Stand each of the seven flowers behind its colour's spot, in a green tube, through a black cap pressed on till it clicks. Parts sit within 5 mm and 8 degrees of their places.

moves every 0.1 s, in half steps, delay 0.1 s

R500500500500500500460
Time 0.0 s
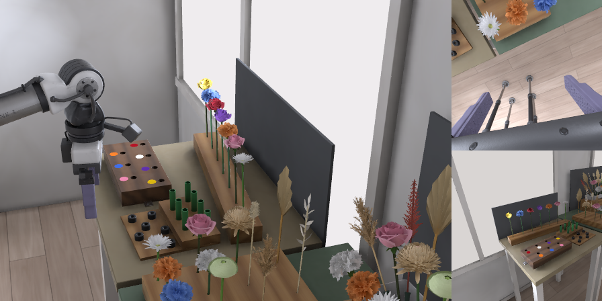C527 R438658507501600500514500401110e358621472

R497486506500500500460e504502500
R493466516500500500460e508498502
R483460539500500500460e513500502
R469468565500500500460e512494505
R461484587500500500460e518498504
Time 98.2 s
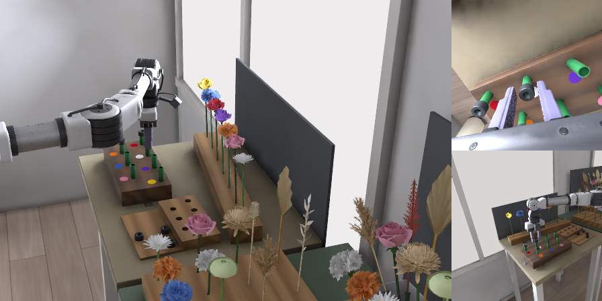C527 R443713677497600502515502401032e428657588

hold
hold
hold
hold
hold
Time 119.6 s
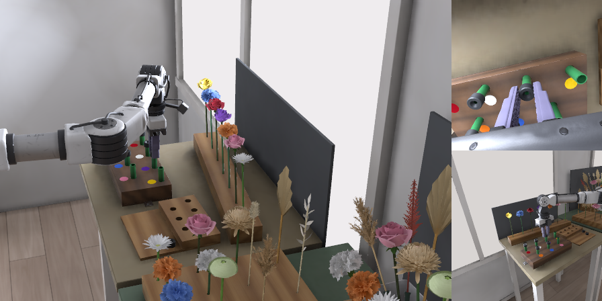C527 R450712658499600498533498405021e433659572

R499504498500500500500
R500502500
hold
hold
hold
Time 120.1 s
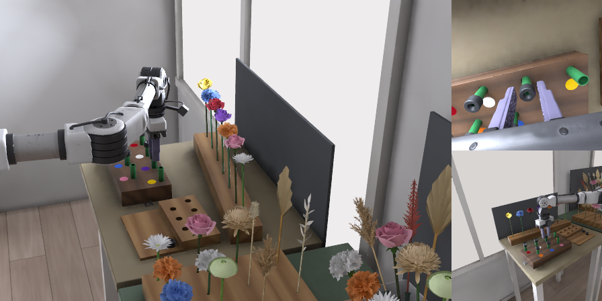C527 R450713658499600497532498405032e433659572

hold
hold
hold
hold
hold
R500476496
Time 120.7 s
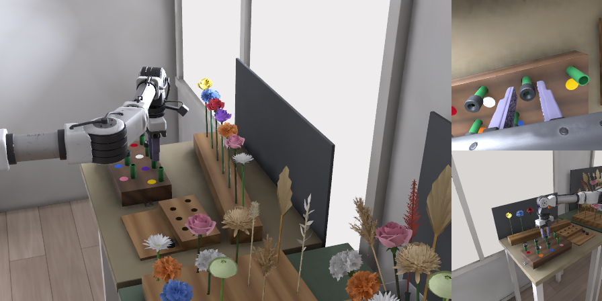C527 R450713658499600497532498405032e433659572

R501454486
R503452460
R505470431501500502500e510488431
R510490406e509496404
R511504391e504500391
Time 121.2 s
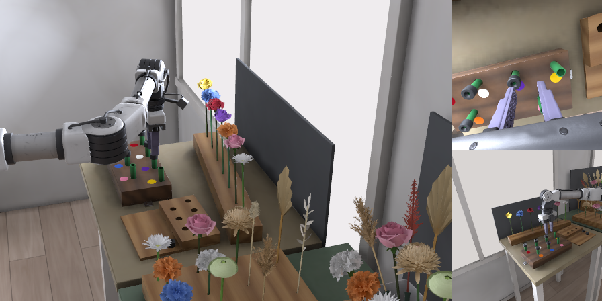C527 R450705651499600498532498405032e434656564

R510516385500500500500
R511516387
R511522387502500499500
R511526387e476514390
R511528387
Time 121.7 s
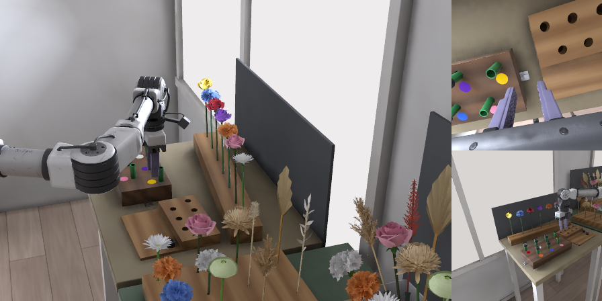C527 R453708622499600499532499405032e433659535

R510528390
R510530390500500500500e458516402
R510532390
R510532390
R509532399500500500500
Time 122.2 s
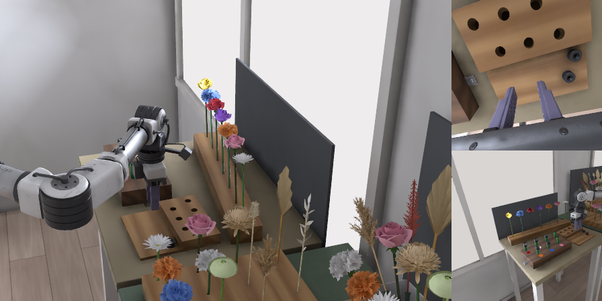C527 R456716593500600500532500405032e423663510

R508532420e456516440
R504526445500500500500e469506460
R502516471
hold
hold
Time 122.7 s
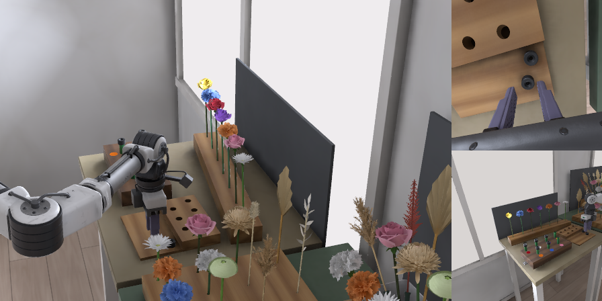C527 R457723575500600500532500405032e414666496

hold
R501514502
R501528502
R500534500
R500530500
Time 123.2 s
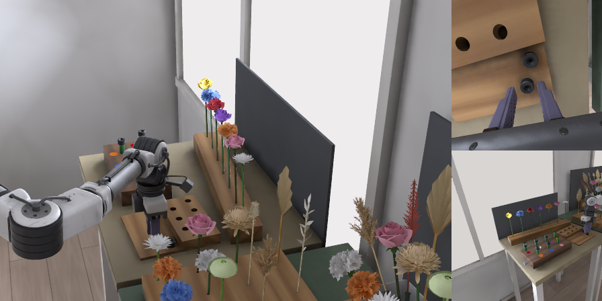C527 R457727575500600500532500405032e414668496

R500522500
R500512500502500499500
R500504500
hold
hold
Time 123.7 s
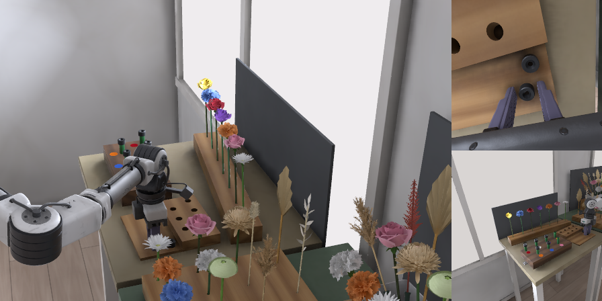C527 R457731575500600501532500405032e413671496

R500500500500500500468
hold
hold
hold
hold
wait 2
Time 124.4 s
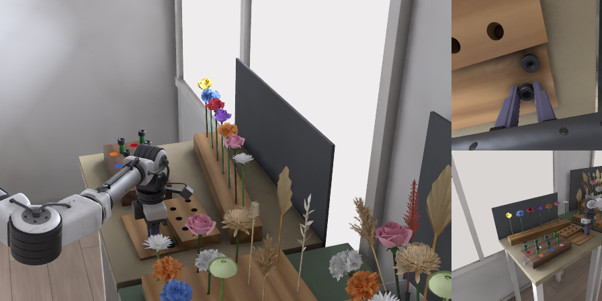C527 R457731575500600501532500405021e413671496

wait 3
R497478504
R495458512
R488452541500500496500e519474517
R479460569502500492500e529476532
R472464591504500491500
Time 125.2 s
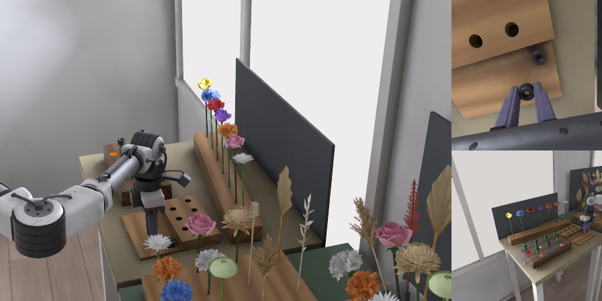C527 R455723580502600501532500405021e415668498

R468466600504500491500
R468468604503500489500
R467470605503500489500e542482573
R467472605505500488500e539482579
R467472605505500488500e536478583
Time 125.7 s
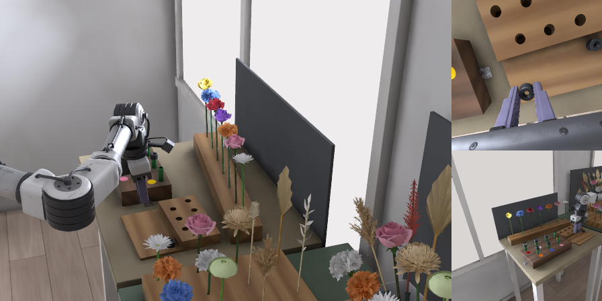C527 R447715606511599504532500405021e426664513

R467474605504500491500
R467476605504500491500
R467476602505500488500
R469480597505500488500e517482593
R474490578502500492500e512486576
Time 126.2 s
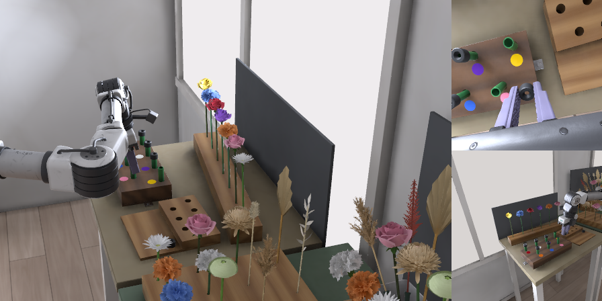C527 R440709631520598507532500405021e434660537

R483500555502500495500e506494556
R490504528e503500526
Re501500506
hold
hold
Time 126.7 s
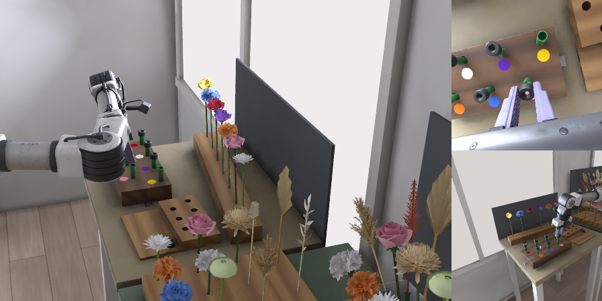C527 R435708643524597508532500405021e435658550

R502510499502498499500
R502520499
R503518501
R503510501
R505504502
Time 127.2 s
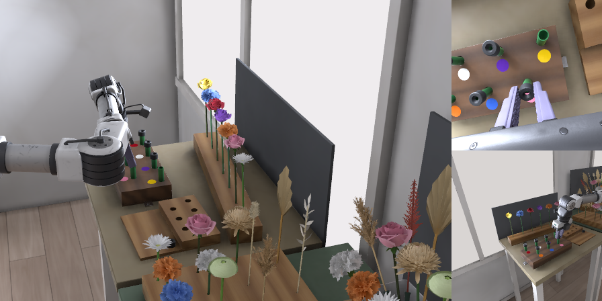C527 R436711643525596509532501405021e435659549

R508502502
R511502503
R508502502499500503500
R503502501496500514500
R500504500491500525500
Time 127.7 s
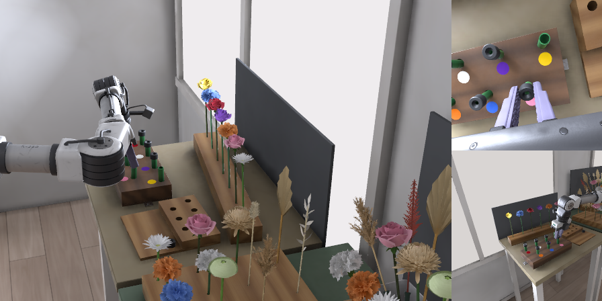C527 R437711644523597509532501405021e435660549

R497506499488500532500e501506518
R495506498490500531500
R495502498493500520500
hold
hold
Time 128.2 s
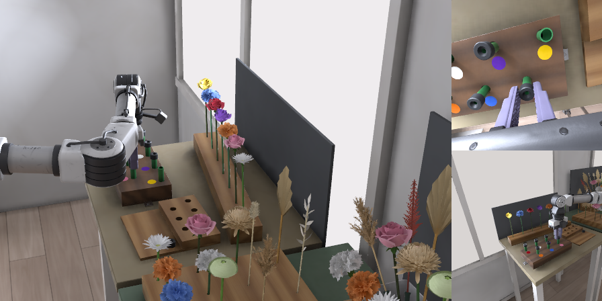C527 R437712643500600501532501405021e435662553

hold
R502510499
R502520499
R500524500
R500530500
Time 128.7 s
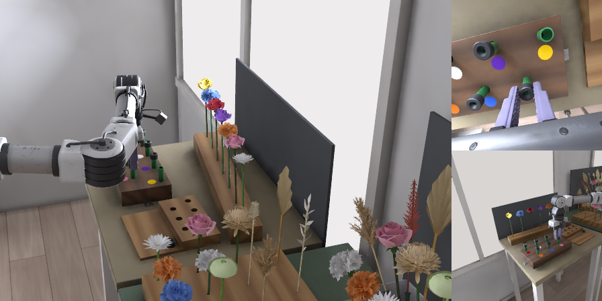C527 R437713643501600501532501405021e435663553

R500532500
R500528500
R500518500
R500506500
R500492500
R500480500
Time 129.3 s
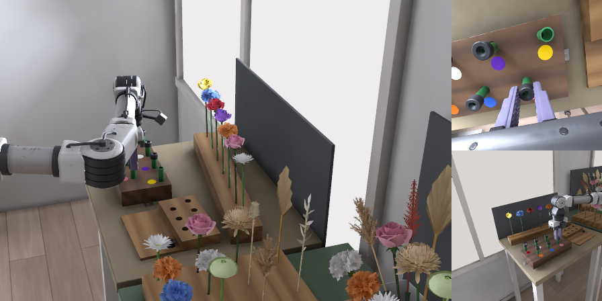C527 R437713643501600501532501405021e435663553

R500478500
R500486500
R500494500
hold
hold
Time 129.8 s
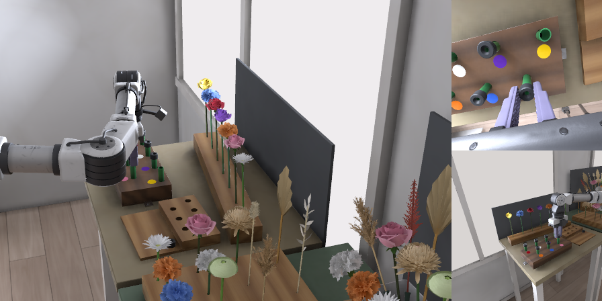C527 R437710643500600501532501405021e435662553

hold
R500508500496500502500e500494504
R499518498493500504500
R499520498
R499516498496500502511
R499508498
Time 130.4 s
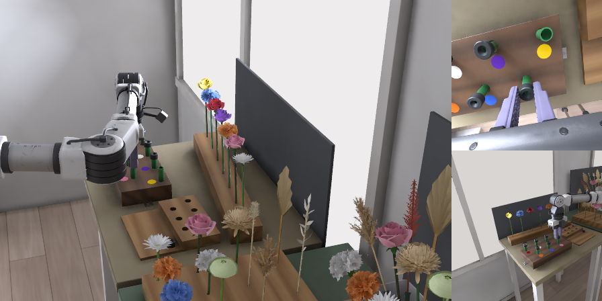C527 R436712643499600498533499405021e435662555

hold
hold
hold
hold
hold
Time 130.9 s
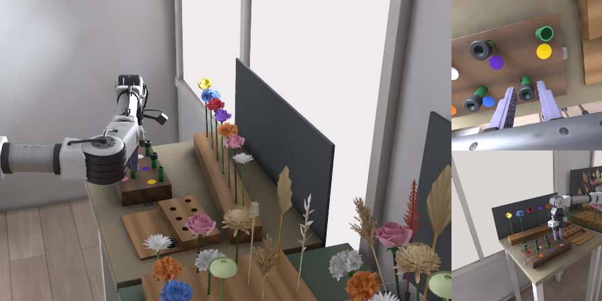C527 R436713643499600498533498405032e435662555

hold
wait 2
R504478498
R505458493502502499500
R514456472
R522470449
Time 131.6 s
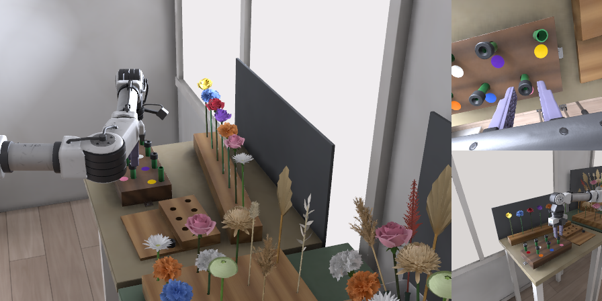C527 R437708642499600498532499405032e435660554

R535486426e495492429
R540500412e491496414
R545512404502500499500
R544520402
R544522405
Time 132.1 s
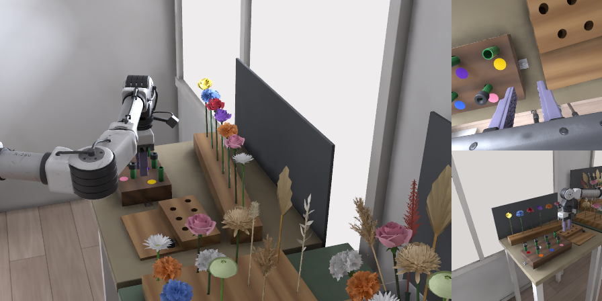C527 R447707621500600499532500405032e433660536

R542528406e474512419
R544530405
R544530405500500500500
R544530405
R543530408502500499500e464512435
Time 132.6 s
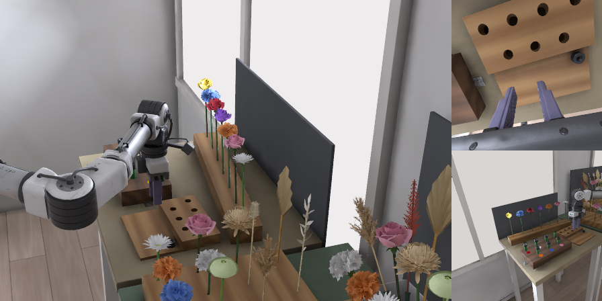C527 R458714597499600500532500405032e426664515

R542532411
R539534417
R529532436
R520526457
R510514481
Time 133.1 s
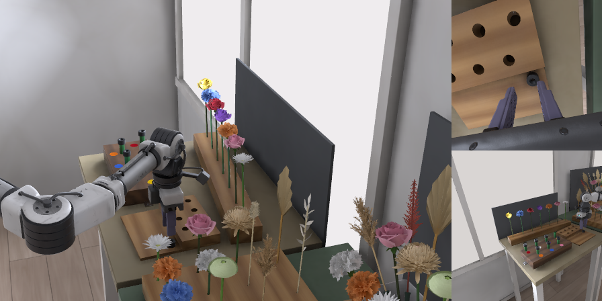C527 R467722577500600501532501405032e418669502

R505506493
hold
hold
R498512501
R498526501
R498534501e497512499
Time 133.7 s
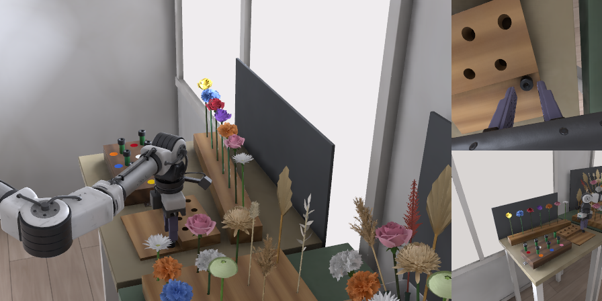C527 R468724575500600500532500405032e417670501

R500530500e497508499
R500520500
R500512500
R500506500
hold
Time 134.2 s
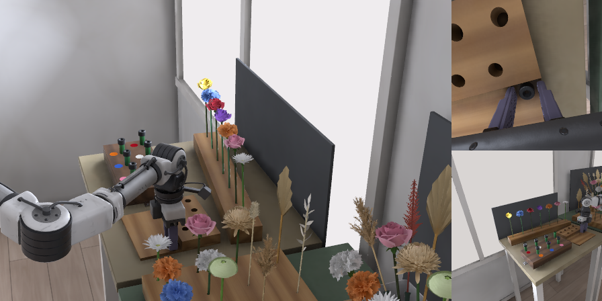C527 R468730575500600500532500405032e417672501

hold
R500500500502500499468
hold
hold
hold
